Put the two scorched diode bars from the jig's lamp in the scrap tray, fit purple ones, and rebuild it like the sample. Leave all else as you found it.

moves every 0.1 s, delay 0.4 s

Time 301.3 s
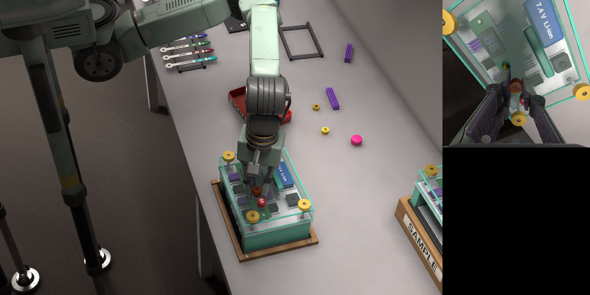C547 R517752461499600498597500475015e513697553

R500493500
R501485501
R505480503
R511481506
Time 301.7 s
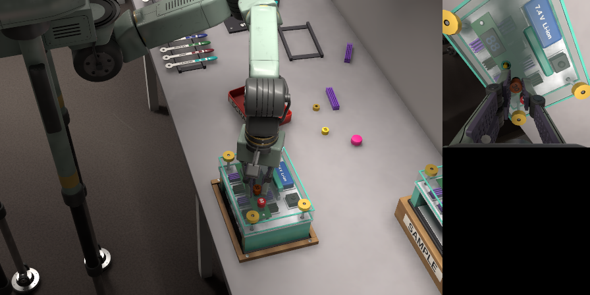C547 R517752461500600500597500475015e513695551

R524488514
R535496522
R543500527
R547501528
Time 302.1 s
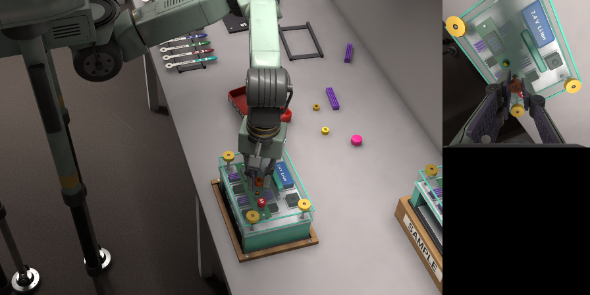C547 R518745462500600500597500475015e512693551

R549501529
R549500529
R547500528
R547502528
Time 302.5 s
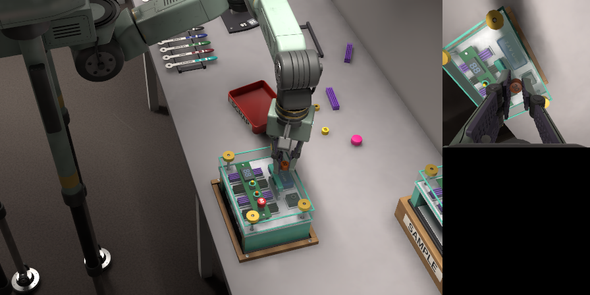C547 R534743471499600500597501475015e511694557

R545511527
R543520526
R540529524
R537535521
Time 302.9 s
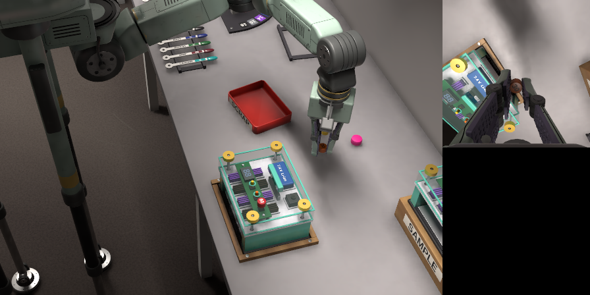C547 R555743483499600500597501475015e511697561

R536538520
R534538519
R532539519
R527537515
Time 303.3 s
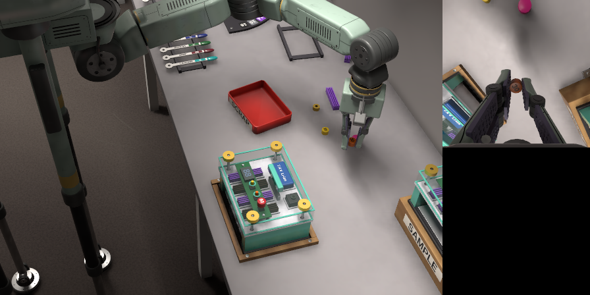C547 R573753495499600500597501475016e513702561

R517532509
R507525502
R501517499
R500511499500500499514
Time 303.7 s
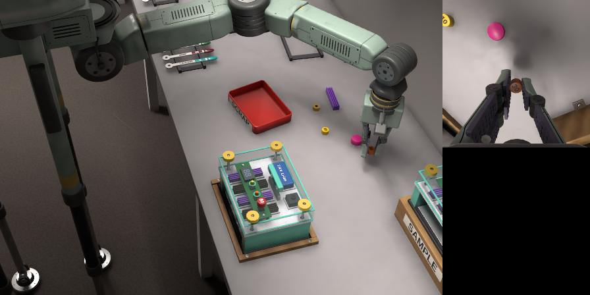C547 R587769503499600500597501475015e516712558

hold
hold
hold
hold
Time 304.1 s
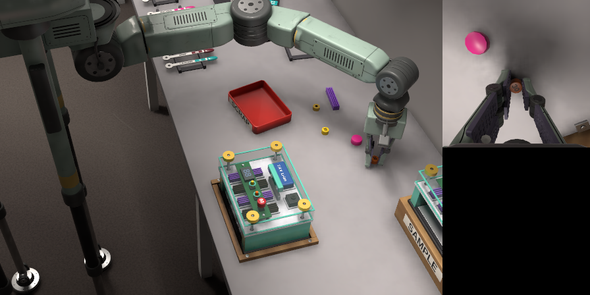C547 R590779505500600500597500475016e517717557

hold
R500493500
R499484499
R497470497
R493458495
